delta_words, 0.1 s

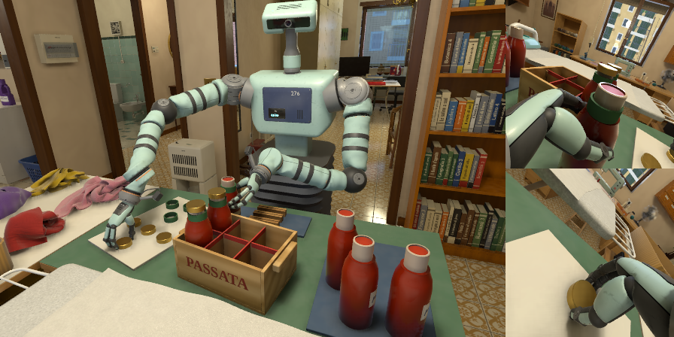R -396 514 773, 0 100 0, -57 0 -82, 37, tips 13 15 104, 18 65 105, 3 63 105. L -79 407 825, -87 43 -24, -26 0 96, 58, tips 12 -6 105, 17 -76 107, 3 -77 105. Base. Camera 534, -1 36 93, 100 3 0

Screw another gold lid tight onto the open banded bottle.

R up 16 close 15t504539484i499471490m501483495 L up 1 close 16t503461491i500518500m500520497 B500500500
